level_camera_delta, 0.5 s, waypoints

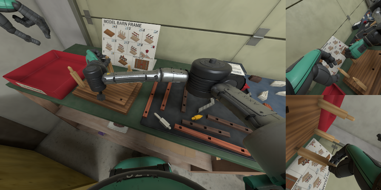R -177 262 430, 33 25 91, -94 -2 35, 5, tips 15 37 124, 20 57 127, 4 58 126, -10 40 66, -21 39 59. L -358 141 367, 28 94 20, -76 34 -54, 27, tips 15 -26 125, 24 -68 125, 6 -68 126, -10 -40 66, -21 -39 60. Base. Camera 442, 1 78 62, 100 -1 0

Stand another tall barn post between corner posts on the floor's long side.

R501510498502496501495t499504500i500492497m500496498r500500499l500500500 L500500500499500500501t500500500i500499501m500499500r500500499l500500500 B500500500
